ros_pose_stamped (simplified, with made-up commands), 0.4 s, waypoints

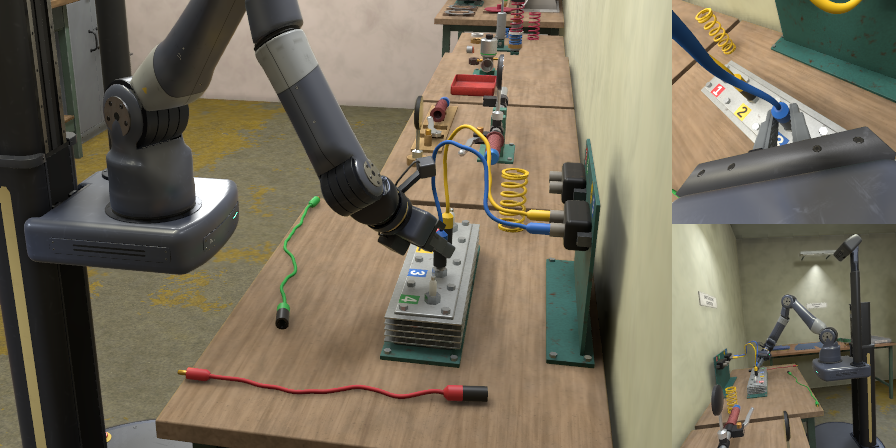R 560 -68 111, 51 60 -62, 77 -64 1, 19. Base. Camera 673 -1360 659, -20 91 -37, 98 21 0
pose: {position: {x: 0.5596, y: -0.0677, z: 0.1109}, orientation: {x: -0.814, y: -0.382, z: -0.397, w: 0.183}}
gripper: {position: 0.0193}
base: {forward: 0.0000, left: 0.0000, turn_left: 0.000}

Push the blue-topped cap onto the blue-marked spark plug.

pose: {position: {x: 0.5587, y: -0.0663, z: 0.0892}, orientation: {x: -0.822, y: -0.380, z: -0.385, w: 0.178}}
gripper: {position: 0.0005}
base: {forward: 0.0002, left: 0.0000, turn_left: 0.000}
